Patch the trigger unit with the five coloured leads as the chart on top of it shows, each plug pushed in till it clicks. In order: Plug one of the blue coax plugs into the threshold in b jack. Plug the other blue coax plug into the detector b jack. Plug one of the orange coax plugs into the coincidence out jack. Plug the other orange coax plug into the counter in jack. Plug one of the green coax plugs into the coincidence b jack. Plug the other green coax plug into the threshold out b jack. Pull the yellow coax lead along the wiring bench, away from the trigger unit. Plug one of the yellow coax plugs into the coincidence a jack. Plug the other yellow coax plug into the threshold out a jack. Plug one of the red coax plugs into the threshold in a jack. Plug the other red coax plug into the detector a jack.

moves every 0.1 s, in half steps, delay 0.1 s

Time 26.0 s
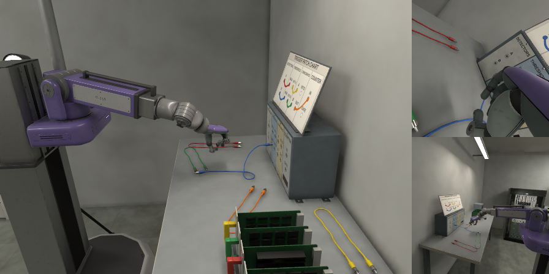C522 R510627524523597495572487569006t517530604i518566605m506536587r491531578l482532570e458577513

R470516487492442527500
R470516487495442528500
R470518487498444529500
R473520488500444530500
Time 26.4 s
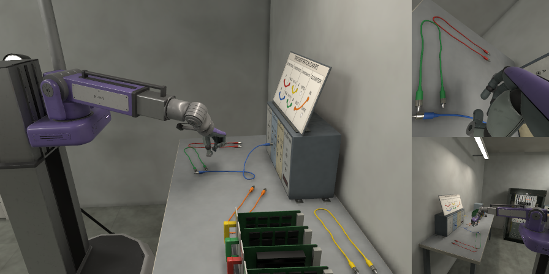C522 R504630521508600496539501592006t517530604i518566605m506536587r491531578l482532570e469576505

R473524488502444530500
R476528489506448528500
R481532491507458525500
R487536495504472518500
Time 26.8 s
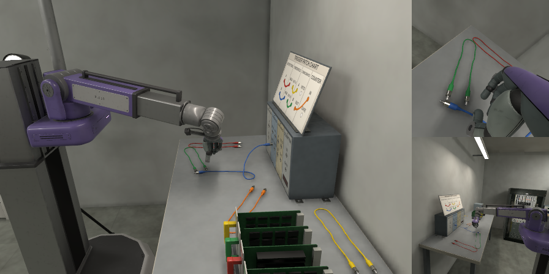C522 R498635519491600497500503600006t517530604i518566605m506536587r491531578l482532570e483581501

R492536497502486510500
R495524498
hold
hold
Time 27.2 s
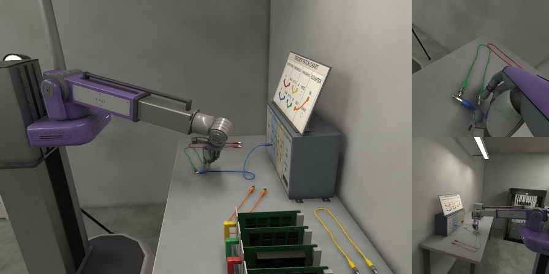C522 R496642518483599498487500599006t517530604i518566605m506536587r491531578l482532570e488588501

hold
R486510504
R473524508498498501500
R472532506
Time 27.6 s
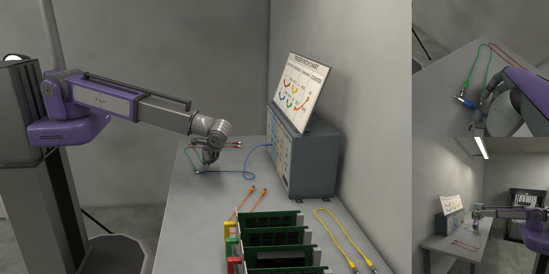C522 R494644519483598498487500599006t517530604i518566605m506536587r491531578l482532570e488589501

R484532503
R494526501
R497518499
R497510499
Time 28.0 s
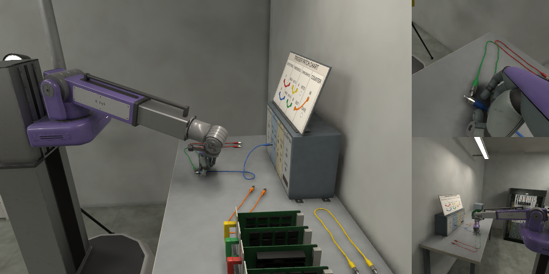C522 R491650519482598497486500599006t517530604i518566605m506536587r491531578l482532570e485594502

hold
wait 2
R500498500t500503500i500497499
Rt500505500i501495499
hold
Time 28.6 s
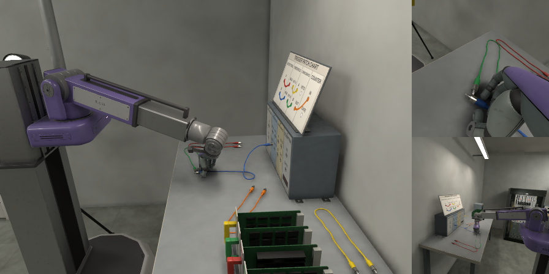C522 R491651519482598497486500599005t517530604i518565605m506536587r491531578l482532570e485596502

Ri501495499
Rt500502500i500496499
Ri500496499
Rt500503500i500496499
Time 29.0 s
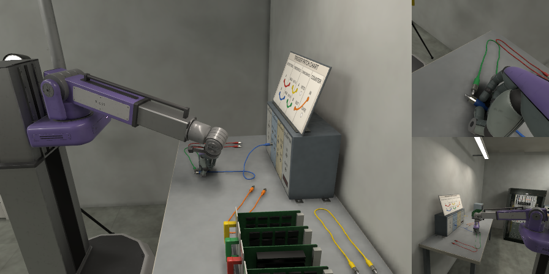C522 R491651519482598497486500599000t517535604i519559604m506536587r491531578l482532570e485596502

R498500501t501503498i501496498m500500499
R498504501t502512492i503489492m500499497r500499496l501500497
Rt503521485i505482485m500498496l502499496
R499504498t503523484i505481484m500498496r500499496
